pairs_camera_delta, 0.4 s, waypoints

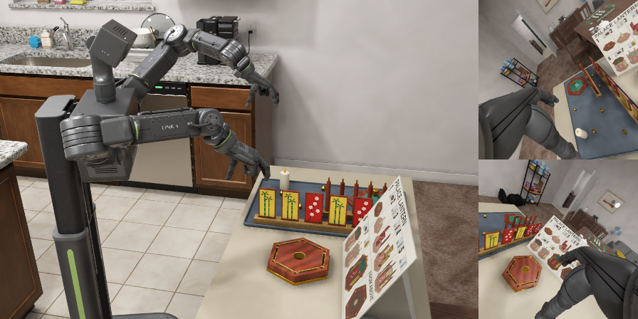R 22 45 1367, 4 84 54, 100 -3 -2, 81, tips 13 -11 103, 20 89 104, 5 90 105, -8 34 56, -18 33 50. L 79 -192 1776, 2 90 43, -100 5 -6, 81, tips 13 11 103, 20 -89 104, 5 -90 105, -8 -34 56, -18 -33 50. Base. Camera 979, -2 -90 -43

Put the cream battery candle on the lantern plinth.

R: position x=-11 y=+63 z=+21 rotation rx=+13.1 ry=-9.9 rz=-4.8 thumb thumb_x=+0 thumb_y=+0 thumb_z=+0 index index_x=+0 index_y=+0 index_z=+0 middle middle_x=+0 middle_y=+0 middle_z=+0 ring ring_x=+0 ring_y=+0 ring_z=+1 little little_x=+0 little_y=+0 little_z=+0 | L: position x=+0 y=+0 z=-1 rotation rx=+0.1 ry=+0.0 rz=+0.0 thumb thumb_x=+0 thumb_y=+0 thumb_z=+0 index index_x=+0 index_y=+0 index_z=+0 middle middle_x=+0 middle_y=+0 middle_z=+0 ring ring_x=+0 ring_y=+1 ring_z=+0 little little_x=+0 little_y=+0 little_z=+0 | base forward=+0 left=+0 turn_left=+0.0
